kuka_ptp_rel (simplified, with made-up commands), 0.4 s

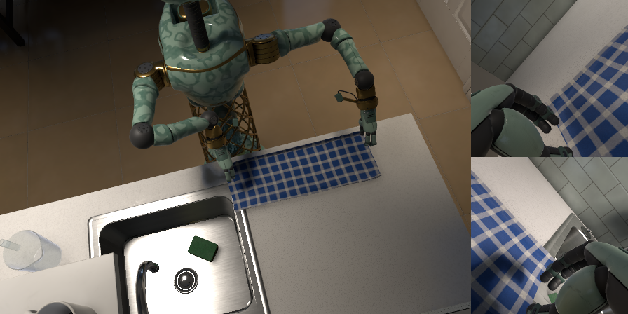R joints 103 14 66 129 47 84 -60, 355 -12 972, 9 0 -100, 99 5 9, 28, tips 12 19 104, 18 59 105, 3 60 106. L joints 121 109 57 101 -97 -46 -5, 356 445 973, 11 0 -99, -99 -3 -11, 28, tips 13 -19 104, 18 -59 106, 4 -60 105. Torso joints 749. Camera 874 36 2182, -42 -1 -91, 21 97 -11

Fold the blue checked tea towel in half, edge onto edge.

R: PTP_REL {A1 -5.32, A2 -8.06, A3 -4.39, A4 8.47, A5 -7.24, A6 13.85, A7 14.59}
R: GRIP(28.2)
L: PTP_REL {A1 -2.92, A2 13.13, A3 2.08, A4 5.60, A5 3.09, A6 2.57, A7 -11.50}
L: GRIP(27.9)
